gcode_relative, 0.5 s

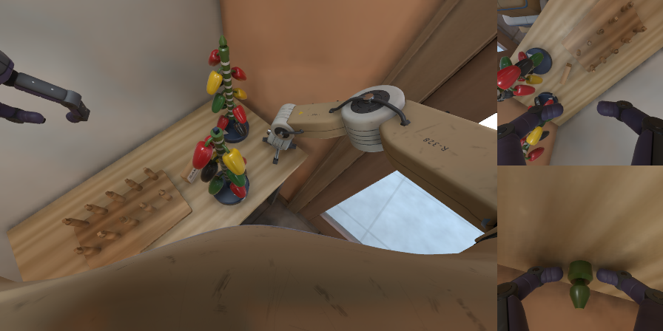R 505 -159 782, 45 -17 -88, 33 94 -1, 39, tips 0 -28 130, 0 27 131. L 285 281 1217, 16 -1 -99, 4 100 0, 40, tips 0 28 130, 0 -28 130. Base. Camera 80 -2 1437, 45 -3 -89, -6 -100 0

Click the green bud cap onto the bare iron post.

T1 G91 G1 X0.3 Y-0.1 Z-0.6 A0.0 B0.0 C0.0 S25.8
T1 M100 (thumb) 0.0 5.6 -1.4
T1 M100 (index) 0.0 -7.2 -1.4
T2 G91 G1 X0.0 Y0.0 Z0.0 A0.0 B0.0 C0.0 S39.5
